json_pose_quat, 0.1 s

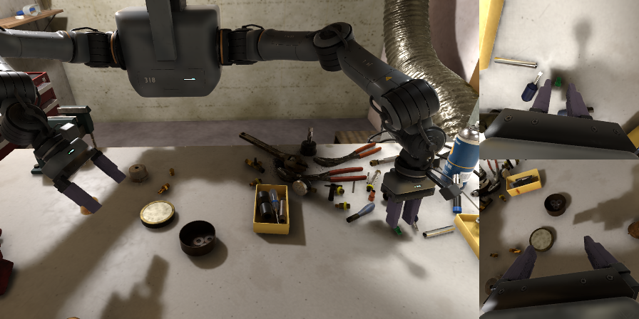R 570 -60 131, 12 66 -74, 99 -17 0, 94. L 574 602 41, 8 4 -100, 22 -98 -3, 31. Base. Camera 1095 251 555, -83 -2 -55, -1 100 -2
{"right": {"position": [0.570, -0.060, 0.131], "rotation": [0.230, -0.713, -0.602, -0.275], "gripper": 0.094}, "left": {"position": [0.574, 0.602, 0.041], "rotation": [0.018, -0.993, -0.110, -0.040], "gripper": 0.031}, "base": [0.000, 0.000, 0.000]}

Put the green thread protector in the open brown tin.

{"right": {"rotation": [0.230, -0.714, -0.602, -0.275]}, "left": {"position": [0.575, 0.604, 0.038], "rotation": [0.020, -0.993, -0.111, -0.041]}}
